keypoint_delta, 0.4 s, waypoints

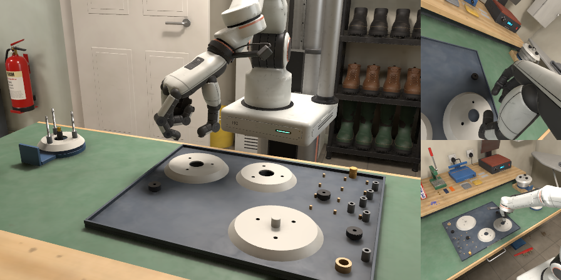R -49 356 915, -6 100 -4, -88 -7 -48, 24, tips 23 35 154, 24 98 156, 9 62 105, -14 57 93, -30 55 84. Base. Camera 1263, 0 36 93, 100 0 0

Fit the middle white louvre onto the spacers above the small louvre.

R623529445515500499499503514t500500500i500500500m500500500r500500499l501500500 B500500500
